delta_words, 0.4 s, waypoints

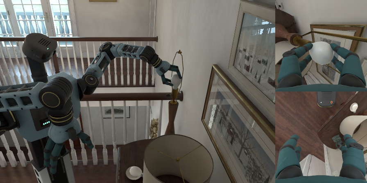R -204 498 459, 0 100 0, 68 0 73, 112, tips 19 -66 131, 19 66 131, -19 66 131, -19 -66 131. L 220 541 1056, 75 67 -2, 67 -75 -3, 41, tips 19 29 130, 19 -28 130, -19 -32 131, -19 31 131. Camera 1973, 1 51 86, 100 -1 0

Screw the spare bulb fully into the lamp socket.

R right 1 down 1 near 1 tipaway 0 L right 1 away 2 cw 21 tipright 1 open 1t500501500i500498500m500498500r500501500
